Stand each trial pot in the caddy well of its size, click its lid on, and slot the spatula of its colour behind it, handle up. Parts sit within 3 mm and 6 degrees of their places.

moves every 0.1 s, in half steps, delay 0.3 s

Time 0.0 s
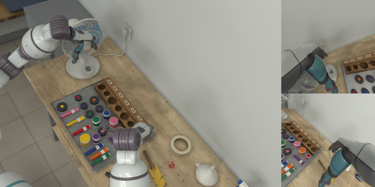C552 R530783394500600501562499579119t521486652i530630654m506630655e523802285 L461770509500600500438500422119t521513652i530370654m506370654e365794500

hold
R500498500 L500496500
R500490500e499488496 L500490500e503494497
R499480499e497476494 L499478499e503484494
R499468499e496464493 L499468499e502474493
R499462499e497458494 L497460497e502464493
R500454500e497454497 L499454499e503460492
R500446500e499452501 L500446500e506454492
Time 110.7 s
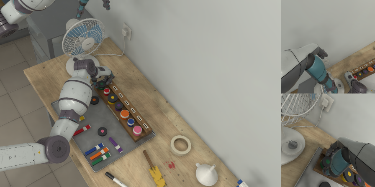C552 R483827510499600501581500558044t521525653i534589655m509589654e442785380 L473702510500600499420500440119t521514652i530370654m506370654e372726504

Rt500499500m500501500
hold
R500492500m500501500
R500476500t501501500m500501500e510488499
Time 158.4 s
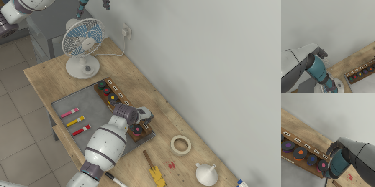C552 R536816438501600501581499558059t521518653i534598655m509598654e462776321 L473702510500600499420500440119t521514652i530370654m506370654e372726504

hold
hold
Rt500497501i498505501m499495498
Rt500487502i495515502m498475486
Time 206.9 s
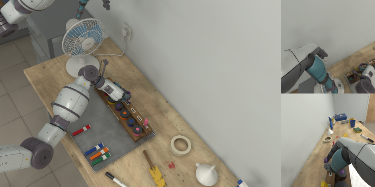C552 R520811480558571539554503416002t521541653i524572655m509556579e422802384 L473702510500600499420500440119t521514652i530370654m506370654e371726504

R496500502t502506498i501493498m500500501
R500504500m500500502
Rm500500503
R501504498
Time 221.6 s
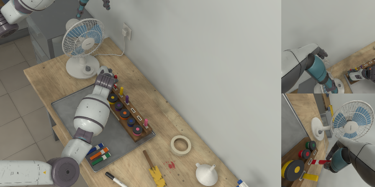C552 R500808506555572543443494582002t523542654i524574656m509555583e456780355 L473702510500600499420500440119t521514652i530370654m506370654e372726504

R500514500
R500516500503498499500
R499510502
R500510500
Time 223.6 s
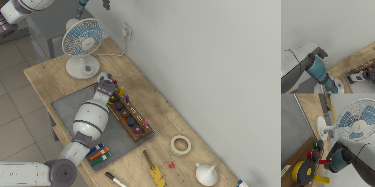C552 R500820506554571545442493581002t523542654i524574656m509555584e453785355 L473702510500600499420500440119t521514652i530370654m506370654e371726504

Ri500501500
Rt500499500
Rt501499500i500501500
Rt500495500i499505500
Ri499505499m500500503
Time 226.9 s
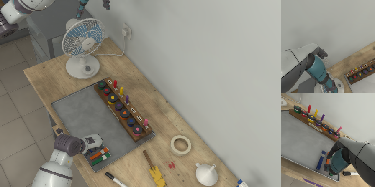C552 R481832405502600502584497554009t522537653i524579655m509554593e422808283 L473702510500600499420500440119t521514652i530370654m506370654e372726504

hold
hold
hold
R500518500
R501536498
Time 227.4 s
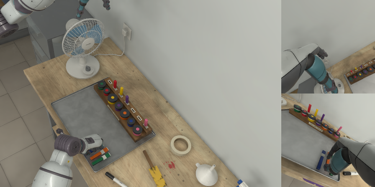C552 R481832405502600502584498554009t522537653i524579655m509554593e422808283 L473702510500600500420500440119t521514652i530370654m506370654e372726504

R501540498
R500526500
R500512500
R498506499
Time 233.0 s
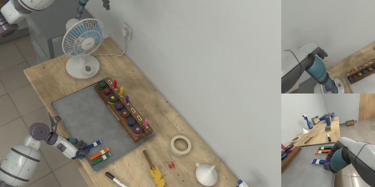C552 R471841411561569539550504414003t523540654i524574655m508554593e374836317 L473702510500600499420500440119t521514652i530370654m506370654e372726504

R503496499t499511497i501492497m500500496
R503478499m500500496
R504456500490494501500t499509497i501493498m500500496e526496504
R503440502476482504500t501506499i501495499m500500496e551490501
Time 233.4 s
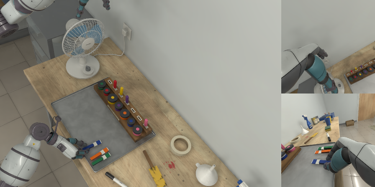C552 R471841411561569539550504413002t523540654i524572655m508554590e374836317 L473702510500600499420500440119t521514652i530370654m506370654e372726504

R507434504462470509500e576482495
R512434507452460513500m500501499e570484505
R519432511449452514500e566484514
R523436516450446517500
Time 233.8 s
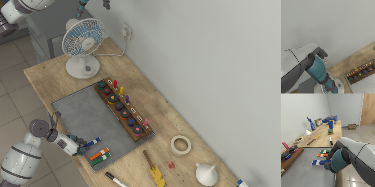C552 R471832411557574535556496418002t521541654i524573655m509554584e379836317 L473702510500600500420500440119t521514652i530370654m506370654e372726504

R530438520453444516500
R539438524457440516500
R544446527462438517500e610448497
R550454530466436517500t502507498i501493498e607444493
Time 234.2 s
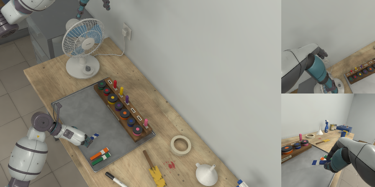C552 R473821413541588525578480441002t522541654i524574655m509555584e394832319 L473702510500600499420500440119t521514652i530370654m506370654e372726504

R554462538472434516500t502508498i501492498m500500499e598442492
R559470541477430514500t502509498m500500498e589442489
R563476543483428513500i501491497m500501497e580442483
R566484542488428509500m500501497
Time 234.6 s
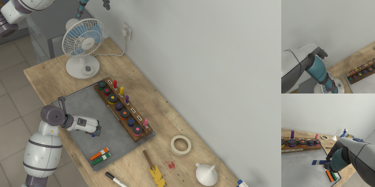C552 R482810419521597510598480491002t522542654i524574655m509555584e416822319 L473702510500600500420500440119t521514652i530370654m506370654e372726504

R566490542492426505500t501509497m500501497
R566492542497426501500
R566492542500426496500
R566494542505428489500
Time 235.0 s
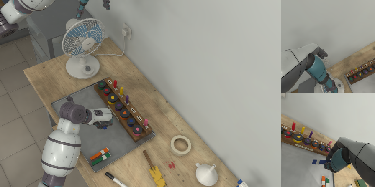C552 R494806427510599504591489541002t522542654i524573655m509556581e433810317 L473702510500600500420500440119t521514652i530370654m506370654e371726504

R564496541508428484500
R560496539508430479500
R559496538507432474500
R557498537508434467500
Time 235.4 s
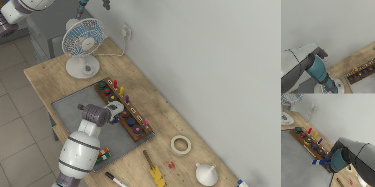C552 R507804436513599507558487580002t522542654i524573655m509556579e444799314 L473702510500600500420500440119t521514652i530370654m506370654e371726504

R555498536507436465500
R554500535506438459500
R554500535504442455500
R552508534501444452500
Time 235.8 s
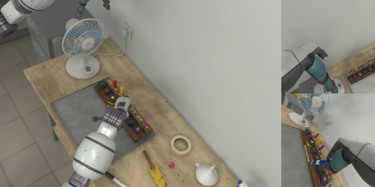C552 R519803444526595519511478597002t522542654i524573655m509556579e451790314 L473702510500600500420500440119t521514652i530370654m506370654e371726504

R547514531499448452500
R540522527496456453500
R530528520496466460500
R518530513497480475500
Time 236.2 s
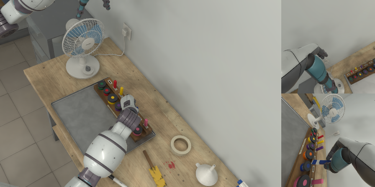C552 R529803451542585532470479593002t522542654i524573655m509556579e456785319 L473702510500600500420500440119t521514652i530370654m506370654e371726504

R509524505498490487500
R503514502t502508498i501493498
R501506498t501506499i500495499m500499501
Rm500499503
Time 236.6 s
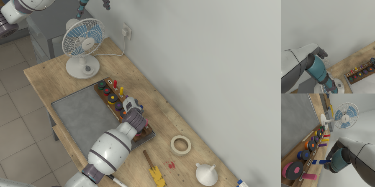C552 R536808456554573543444493582002t522542654i524573655m509556579e457784325 L473702510500600500420500440119t521514652i530370654m506370654e372726504

Ri501495499m500499504
Ri501494498m500499504
hold
hold
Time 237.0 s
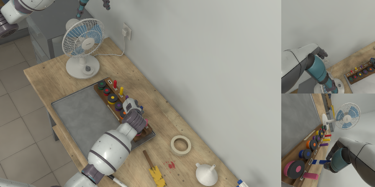C552 R536809456555572543443494582002t523542654i524574656m509555581e457784325 L473702510500600499420500440119t521514652i530370654m506370654e371726504

R501506503
R501514503502498501500
R501516503
R502512501
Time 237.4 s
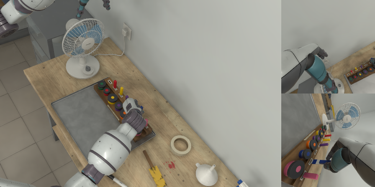C552 R536809456555572543443494582002t523542654i524574655m509554584e457784325 L473702510500600499420500440119t521514652i530370654m506370654e372726504

R500508500
R500506500
R498506499
R500500500
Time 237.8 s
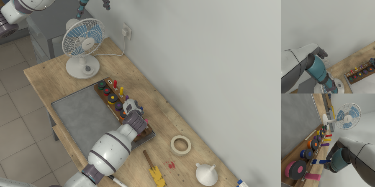C552 R537812457554572544442493581002t523542654i524574655m509554584e456785326 L473702510500600499420500440119t521514652i530370654m506370654e372726504

R500500500
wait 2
R500526500
R500550500
R500552500
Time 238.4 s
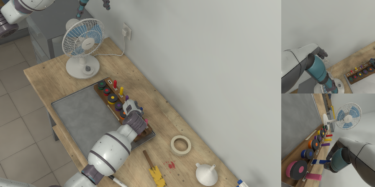C552 R537813457554572544442493581002t523542654i524574655m509554584e456786326 L473702510500600499420500440119t521514652i530370654m506370654e371726504

R500528500
hold
hold
hold
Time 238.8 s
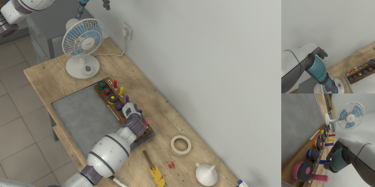C552 R536819457554572544442493581002t523542654i524574655m509554584e454788327 L473702510500600499420500440119t521514652i530370654m506370654e372726504

hold
hold
Rt500503499i500497499
Rt501500500i500499500
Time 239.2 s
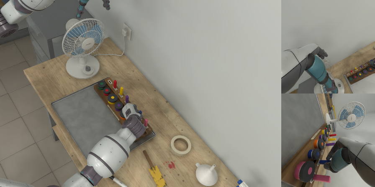C552 R536821457554572544442493581002t523542654i524574655m509554584e454788327 L473702510500600499420500440119t521514652i530370654m506370654e371726504

Rt500499500i500501500
hold
Rt500499500i500501500
Rt500499500i500501500
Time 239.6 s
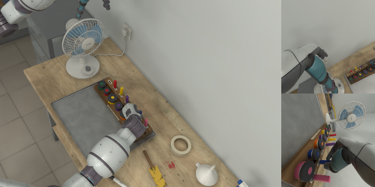C552 R537821457554572544442493581002t522541654i524574655m509554584e454788327 L473702510500600499420500440119t521514652i530370654m506370654e371726504

Rt500494500i499505500
Rt500496499m500500503
Rt500498499i500503499m500500506
Rt499501499m500500506
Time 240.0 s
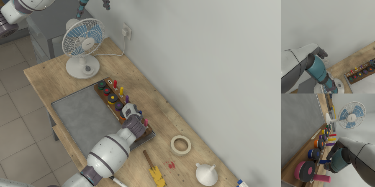C552 R537821456554572544442493581004t522540654i524575655m509554584e454788327 L473702510500600499420500440119t521514652i530370654m506370654e372726504

R495490497t499501500i500499500m500499504
R486474489m500500503
R470458472501508510500
R452452452502522527500m500501502
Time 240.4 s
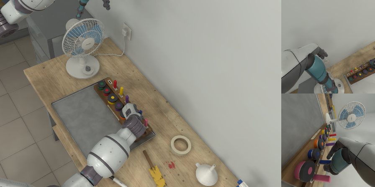C552 R537821457554572544442493581009t522537653i524579655m509554589e454788327 L473702510500600499420500440119t521514652i530370654m506370654e372726504

R442460434505536543500
R437478427505544550500
R436492424505550550500
R436500424501552548500
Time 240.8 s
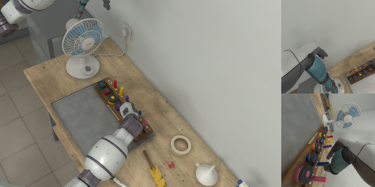C552 R533815453552574542446491584009t521537653i523579655m509554592e454788319 L473702510500600499420500440119t521514652i530370654m506370654e372726504

R436502421501556545500
R434504420498558541500
R432508419498560538500e452526433
R432510416495562535500e447530442
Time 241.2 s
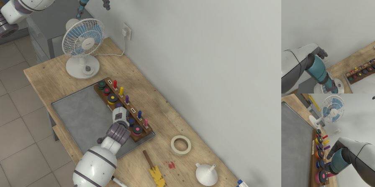C552 R518811435535589528486475596009t521537653i523579655m509554593e448791301 L473702510500600499420500440119t521514652i530370654m506370654e371726504

R432520416495564532500
R432528419492566528500
R440546426492566525500
R447562437489564522500
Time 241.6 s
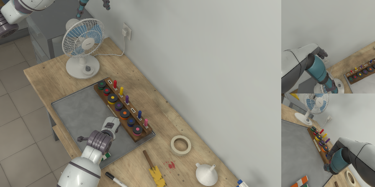C552 R503813418519597516532478592009t521537653i523579655m509554593e439795286 L473702510500600499420500440119t521514652i530370654m506370654e372726504

R462570456490554517500
R480562476492536509500
R492546490492518505500
R498528499
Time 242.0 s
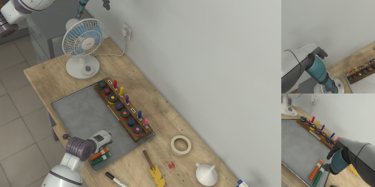C552 R492819404507599508568489572009t521537653i523579655m509554593e426803279 L473702510500600499420500440119t521514652i530370654m506370654e372726504

R500512500497502501500
hold
hold
hold
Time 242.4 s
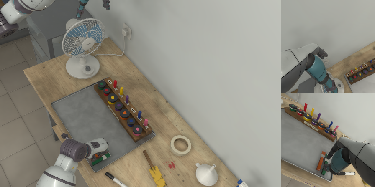C552 R488831399502600502583497555009t521537653i523579655m509554593e421808281 L473702510500600499420500440119t521514652i530370654m506370654e372726504

hold
R500520500
R501536498500498500500
R501538498
R501526498
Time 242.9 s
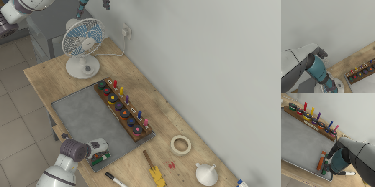C552 R487831399502600502584498555009t521537653i523579655m509554593e420808281 L473702510500600499420500440119t521514652i530370654m506370654e372726504

hold
R497510501
R498510503
R496510507
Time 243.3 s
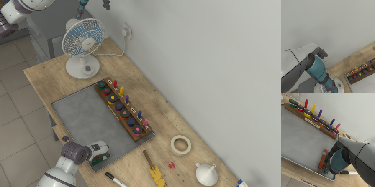C552 R488837399502600502583497556009t521537653i523579655m509554593e418809281 L473702510500600500420500440119t521514652i530370654m506370654e372726504

R495508509
R491508511
R490508513t503499501
R486508515
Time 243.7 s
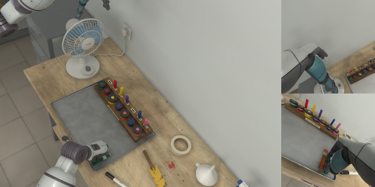C552 R487837399502600502583498556008t520538653i523579655m509554593e418810281 L473702510500600499420500440119t521514652i530370654m506370654e371726504

R485508521t503498501
R483502525t501499500
R480500525
R482498522
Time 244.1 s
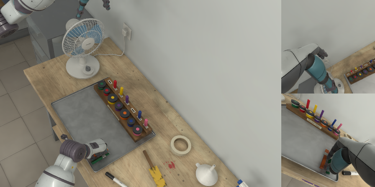C552 R485838402501600501583498556008t522538654i523579655m509554593e418811283 L473702510500600499420500440119t521514652i530370654m506370654e372726504

R490492513
R498482503t499500500
R501464498
R501448498
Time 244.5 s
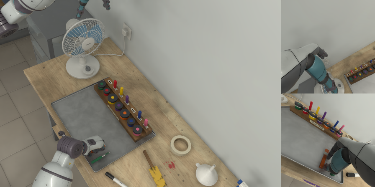C552 R482838406502600502583498556009t522537654i523579655m509554593e417813287 L473702510500600500420500440119t521514652i530370654m506370654e372726504

R500456500
R499478502
R498498503
R499504502
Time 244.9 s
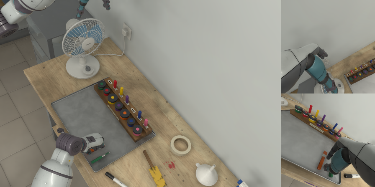C552 R482833407502600502583497556009t522537654i523579655m509554593e419812288 L473702510500600499420500440119t521514652i530370654m506370654e372726504

hold
hold
hold
R493478500
